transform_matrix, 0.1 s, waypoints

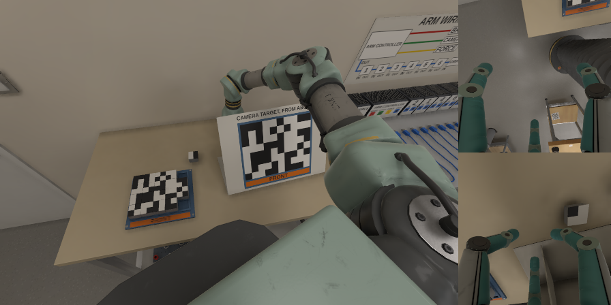R 593 -359 83, 0 0 -100, -89 -46 0, 60, tips 0 -38 146, 33 19 147, -33 19 146. L 354 384 407, 0 0 -100, 0 -100 0, 142, tips 0 82 147, 71 -41 147, -71 -41 147. Base. Head -31 50. Camera 92 -39 670, 55 -33 -77, -52 -86 0
right matrix: 0.458 -0.889 -0.003 0.593 -0.889 -0.458 0.002 -0.359 -0.003 0.002 -1.000 0.083; gripper: 0.060; thumb: 0.000 -0.038 0.146; index: 0.033 0.019 0.147; middle: -0.033 0.019 0.146
left matrix: 1.000 0.000 -0.002 0.354 0.000 -1.000 -0.002 0.384 -0.002 0.002 -1.000 0.407; gripper: 0.142; thumb: 0.000 0.082 0.147; index: 0.071 -0.041 0.147; middle: -0.071 -0.041 0.147
base: 0.000 0.000 0.000
head: -0.542 0.874

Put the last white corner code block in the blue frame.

right matrix: 0.728 -0.685 -0.004 0.590 -0.685 -0.728 0.000 -0.404 -0.004 0.003 -1.000 0.073; thumb: 0.000 -0.037 0.146; index: 0.034 0.020 0.147; middle: -0.032 0.019 0.146
left matrix: 1.000 0.000 -0.001 0.354 0.000 -1.000 -0.001 0.384 -0.001 0.001 -1.000 0.407
